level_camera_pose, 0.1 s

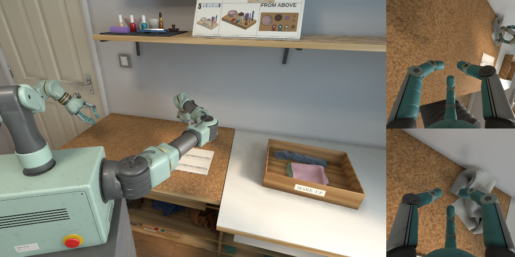R -25 578 1171, 11 78 62, 97 5 -25, 40, tips 0 -28 147, 24 14 146, -24 14 147. L -522 493 1011, 55 79 27, 63 -61 48, 30, tips 0 23 147, 20 -12 147, -20 -11 147. Base. Camera 666, 0 47 88, 100 -1 0
R494644543511578562597505475040t500500500i500500500m500500500 L370623503555579527563439548030t500500500i500500500m500500500 B500500500

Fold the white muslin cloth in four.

R500648547517574565597500474040 L370623503555579528563439548031i500499500
